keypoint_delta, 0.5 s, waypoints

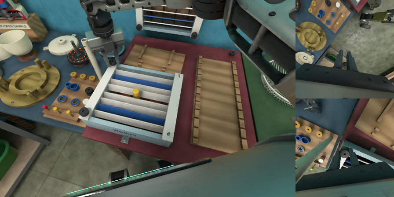R -137 354 396, 0 100 1, 92 0 40, 26. L -409 162 143, 0 100 0, 23 0 -97, 13. Base. Head -13 57. Camera 439, 0 84 54, 100 0 0

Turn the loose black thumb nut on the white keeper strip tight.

R500500500490500496510500504 L500500500 B500500500
